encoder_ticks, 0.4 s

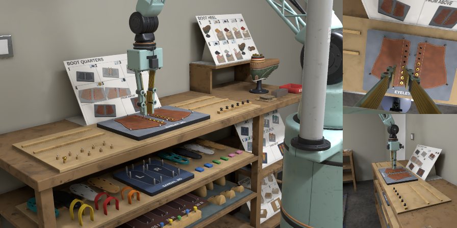R joints -3 40 109 0 30 3, 763 40 83, 0 0 -100, -1 -100 0, 25. Torso joints 161. Camera -433 1061 477, 69 -67 -26, -70 -71 -2
2013,2508,3291,2052,2390,2083,25,161

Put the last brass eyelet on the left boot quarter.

1931,2486,3304,2050,2402,2167,25,161
